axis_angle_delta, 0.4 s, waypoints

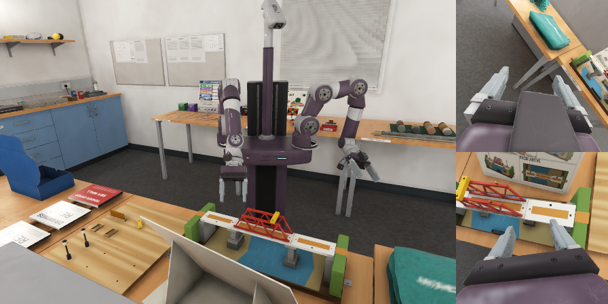R 518 -126 144, 66 2 -75, 1 -100 -2, 71. L 221 444 108, 89 22 -41, 37 -86 36, 94. Base. Camera 1389 -23 651, -93 -12 -35, -12 99 -3

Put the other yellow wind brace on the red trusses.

right position: -0.2 -15.2 -2.0; rotation: -0.04 -0.15 -0.99 25.7
left position: 0.0 0.0 0.0
